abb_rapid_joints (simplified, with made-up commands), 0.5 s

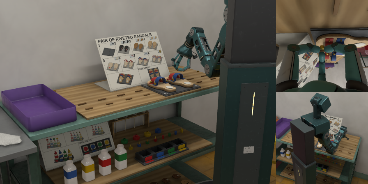R joints -13 25 108 14 -99 -148, 482 195 78, -21 45 -87, -97 -1 23, 9, tips 0 -15 137, 14 8 137, -7 4 133. Torso joints 585. Base. Camera -1528 593 636, 94 -8 -32, -9 -100 -1
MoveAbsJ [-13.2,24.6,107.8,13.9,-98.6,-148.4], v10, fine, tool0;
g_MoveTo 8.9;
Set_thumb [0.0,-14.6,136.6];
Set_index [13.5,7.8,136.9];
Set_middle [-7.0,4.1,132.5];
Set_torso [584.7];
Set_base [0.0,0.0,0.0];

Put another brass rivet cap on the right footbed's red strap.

MoveAbsJ [-13.5,22.8,112.2,15.8,-102.8,-148.5], v60, fine, tool0;
g_MoveTo 7.7;
Set_thumb [0.0,-12.6,135.6];
Set_index [10.6,5.8,134.9];
Set_middle [-10.3,5.8,134.4];
